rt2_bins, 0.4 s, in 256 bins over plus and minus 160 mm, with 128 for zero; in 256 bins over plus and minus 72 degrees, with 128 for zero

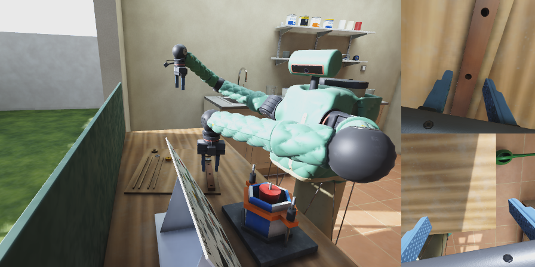R 569 -558 1174, 0 0 -100, 0 -100 0, 110. L 625 42 910, 0 0 -100, -93 36 0, 44. Camera 991 786 1344, -37 -87 -32, -92 38 3

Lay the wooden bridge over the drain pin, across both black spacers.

0 128 128 128 128 128 128 0 128 129 110 128 128 129 154
